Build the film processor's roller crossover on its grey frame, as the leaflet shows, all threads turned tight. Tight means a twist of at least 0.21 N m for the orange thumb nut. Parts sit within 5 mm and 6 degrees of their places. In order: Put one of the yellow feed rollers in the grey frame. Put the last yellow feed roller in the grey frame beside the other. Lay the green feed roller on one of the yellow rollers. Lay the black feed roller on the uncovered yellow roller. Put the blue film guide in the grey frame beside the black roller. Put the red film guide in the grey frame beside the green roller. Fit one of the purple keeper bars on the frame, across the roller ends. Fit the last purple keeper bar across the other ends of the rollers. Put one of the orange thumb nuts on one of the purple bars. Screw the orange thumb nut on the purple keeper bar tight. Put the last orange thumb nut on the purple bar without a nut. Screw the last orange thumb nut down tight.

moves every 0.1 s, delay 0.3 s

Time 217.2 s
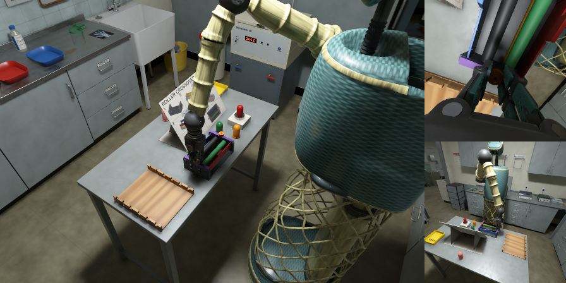C545 R483753480500600500589500454023e521586511

R500500500500496500500
R500500499500477500500
R500500500500456500500
R500500501500447500500
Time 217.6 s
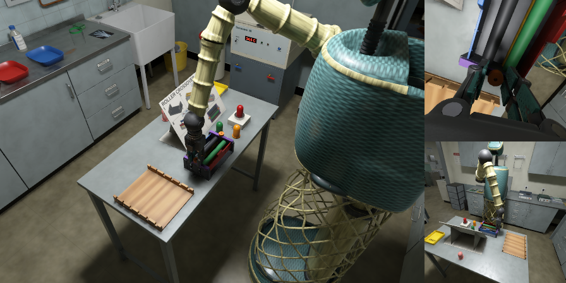C545 R483753480500600501589500454035e521586510

R500500501500446500500
R500499499500447500500
R500499499500446500500e499517534
R500500499500446500500
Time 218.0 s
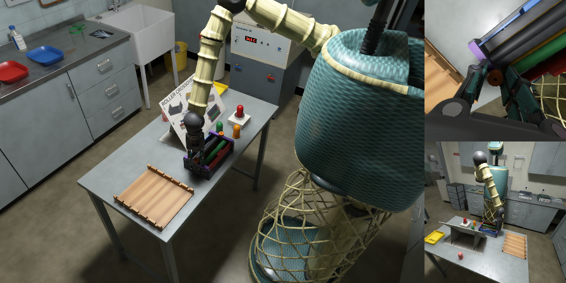C545 R483753480500600501598500518035e520590521

R500500500499447500500e500518528
R500500500499447500500
R500500500500446500500
R500500500500447500500
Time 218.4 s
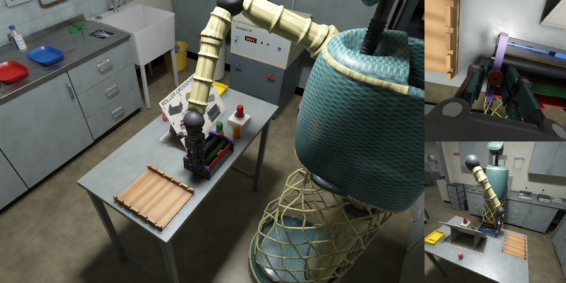C545 R483753480500600501554499584035e519597537

R501500500500448500500e501514516
R500500500500449500500
R500500499500449500500
R500500499499449500500e501510511
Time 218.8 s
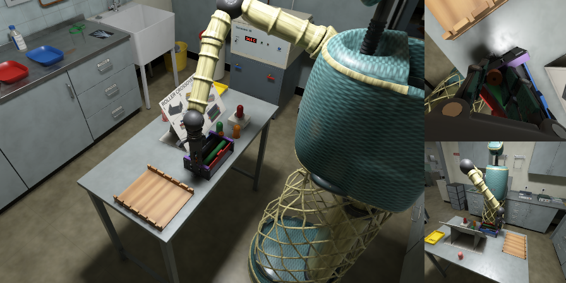C545 R483753480501600501475499597035e520605548

R501500500500449500500
R500500500500448500500
R500500500500448500500
R500500500500449500500e503516517
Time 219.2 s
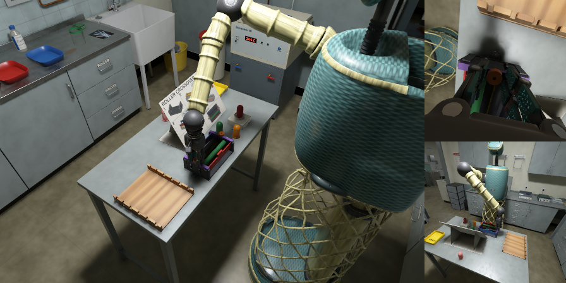C545 R483753480501600501414500551035e520609553

R500500500499449500500
R500500500500449500500
R500500500500448500500
R500500499500448500500
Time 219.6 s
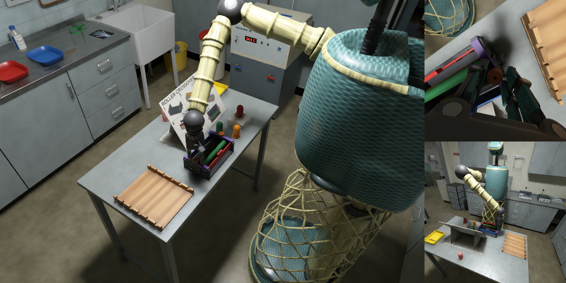C545 R483753480500600501403501475035e521615559

R500500500500449500500
R500500500500449500500
R500500500500450500500
R500500499500454500500
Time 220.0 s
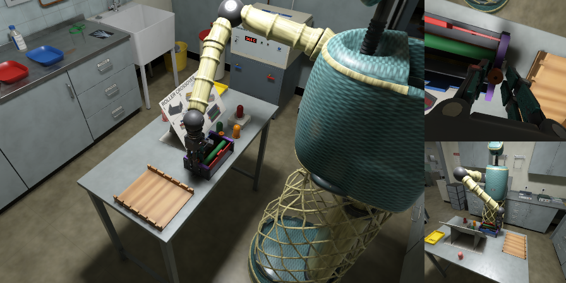C545 R483753480500600501450501414035e522619563

R501500499500467500500
R500500500500480500500
R500499501500491500500
R500499500
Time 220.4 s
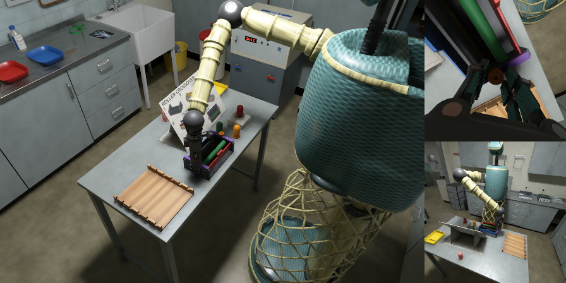C545 R483753480501600501518501402035e522621564

hold
R500500499500500500465
R500500500
hold
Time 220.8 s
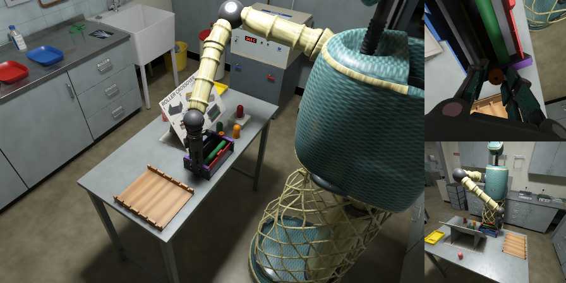C545 R483753480501600501530501405035e522622565

hold
R500500501500505500500
R500500501500524500500
R500500501500543500500
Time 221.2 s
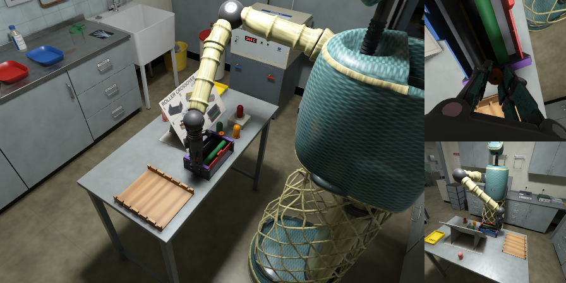C545 R483753480501600501531501405023e522622565

R500500501500550500500
R500500501500551500500e499493495
R500500501500552500500
R500500500500552500500
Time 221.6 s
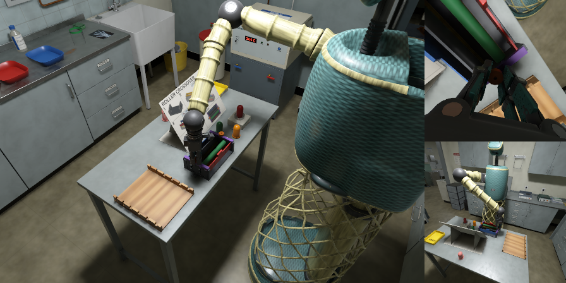C545 R483753480500600501488501401023e522621564

R500500500500552500500
R500500500500551500500
R500500500500551500500
R499500500500551500500
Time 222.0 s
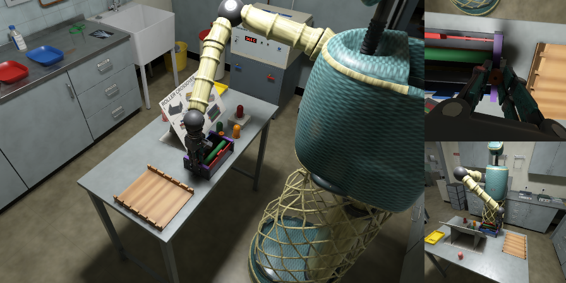C545 R483753480500600501421501438023e522619562

R499500500500551500500e498493491
R499500500500551500500
R499500500500551500500
R499500500500551499500
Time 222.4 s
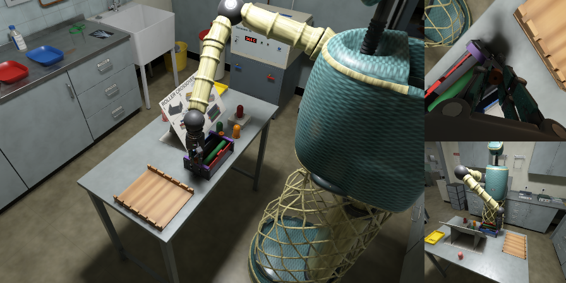C545 R483753480500600501401500511023e521616560

R499500500500551499500e498490488
R499501500500550500500
R499501500500551500500
R499501500500551500500
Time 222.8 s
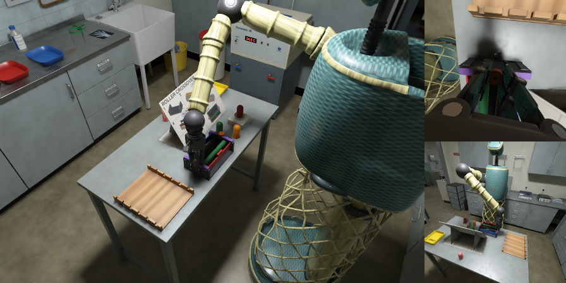C545 R483753480501600501437500578023e521612557

R499501500500551500500
R499501501501550500500
R499501501501551500500
R499501501501552500500e498485479
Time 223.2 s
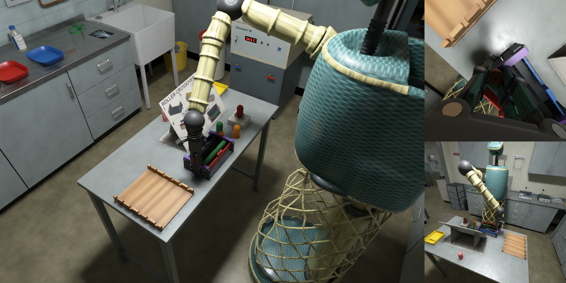C545 R483753480500600500510500600023e520608551

R499501501501553499500
R499501501501553499500e499483473
R499501501501550500500
R500501501501537500500
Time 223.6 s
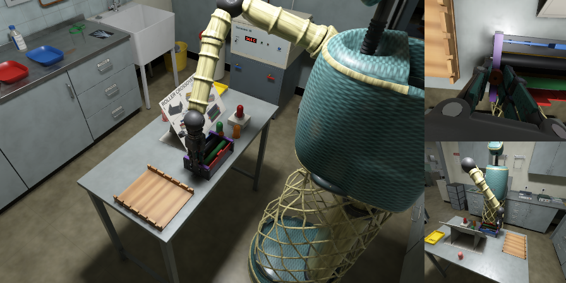C545 R483753480500600500578500563023e519602544

R500501500501522500500
R500501501500511500500
hold
hold
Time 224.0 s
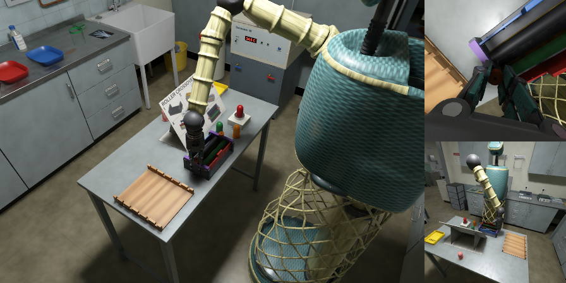C545 R483753480501600501600499507023e519596535

R500501500501502500513
hold
R500501500500501500500
hold
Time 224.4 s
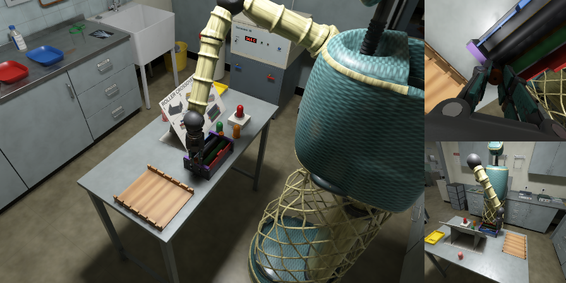C545 R483753480501600500600499501023e519595533

R500497500500500500503
R500488500
R500477499500500500531
R500463499
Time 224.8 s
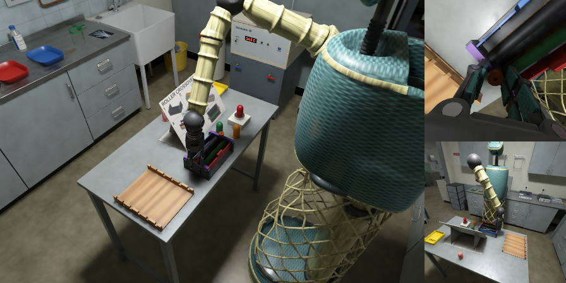C545 R483753480501600501600499500038e519595533

R501455499500500500540
R500457500500500500522
R500464500500500500519
R500475500
